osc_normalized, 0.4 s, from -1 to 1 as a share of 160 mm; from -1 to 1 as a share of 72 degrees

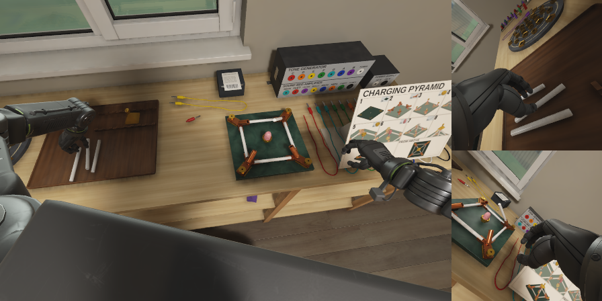R 453 -277 194, 31 14 -94, 86 39 34, 20, tips 12 23 104, 20 56 105, 6 55 105, -8 34 56, -18 33 50. L 377 633 53, 0 0 -100, 52 -86 0, 20, tips 13 -23 104, 20 -56 105, 5 -55 105, -8 -34 55, -18 -33 50. Base. Head 12 60. Camera 118 15 695, 49 10 -87, 21 -98 0

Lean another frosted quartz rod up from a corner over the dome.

[0.000, 0.000, 0.000, 0.000, 0.000, 0.000, 0.50, 0.000, 0.000, 0.000, 0.000, 0.000, 0.000, 0.000, 0.000, 0.000, 0.000, 0.000, 0.000, 0.000, 0.000, 0.000, 0.002, -0.004, -0.155, 0.000, 0.000, 0.000, 0.58, 0.000, -0.015, 0.000, 0.000, 0.019, 0.000, 0.000, 0.013, 0.000, 0.000, 0.000, 0.000, 0.000, 0.000, 0.000, -0.001, 0.002, 0.000, 0.000, 0.000]
